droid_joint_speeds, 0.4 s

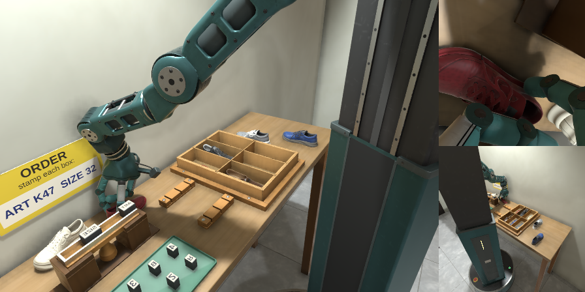R joints 43 40 29 -18 -80 -65, 435 -309 842, 28 19 -94, 85 40 34, 36, tips 0 30 107, 19 11 153, -24 14 153. Torso joints 813. Base. Camera 410 349 1356, -33 -80 -49, -91 41 -6

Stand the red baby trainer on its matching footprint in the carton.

[0.00, 0.00, 0.01, 0.00, 0.00, 0.00, 0.75, 0.000, 0.000, 0.000, 0.002, 0.003, 0.001, 0.000, 0.000, 0.000, 0.000, 0.000, 0.000, 0.000]
